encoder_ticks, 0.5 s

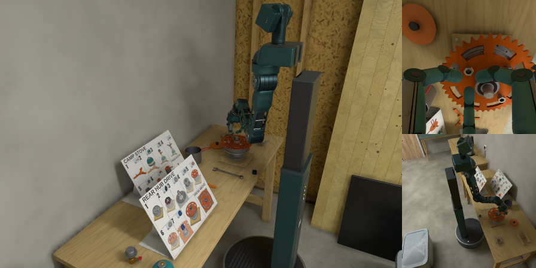R joints 50 9 112 14 -82 161, 357 -291 168, 1 -2 -100, -88 48 -2, 24, tips 0 -21 136, 18 10 136, -17 10 136. Torso joints 813. Base. Camera -340 1358 996, 45 -79 -42, -87 -49 -2
2618,2147,3320,2203,1120,3884,24,0,-21,136,18,10,136,-17,10,136,813,0,0,2048

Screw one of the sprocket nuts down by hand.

2621,2146,3338,2208,1109,3885,22,0,-16,138,16,9,138,-16,9,138,813,0,0,2048
